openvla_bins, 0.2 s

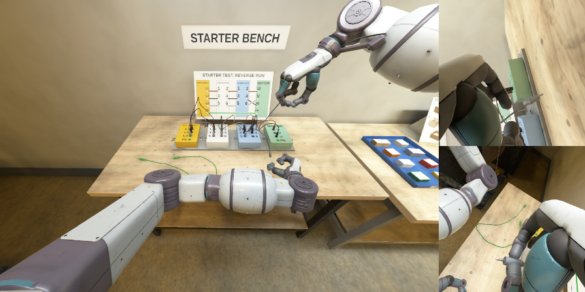R 246 -141 510, 1 77 63, -100 1 0, 0, tips 24 44 133, 28 70 135, 9 56 79. L 260 73 697, -45 -23 86, -85 40 -34, 11, tips 24 -36 133, 26 -80 135, 9 -55 93. Base. Head 0 43. Camera 622, 0 -73 -68

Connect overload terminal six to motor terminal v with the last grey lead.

119 123 120 128 136 135 0 129 128 128 128 128 128 128 128 128 128 128 128 128 128 128 24 128 128 128 128 128 128 128 128 128 128 128 128 128 128
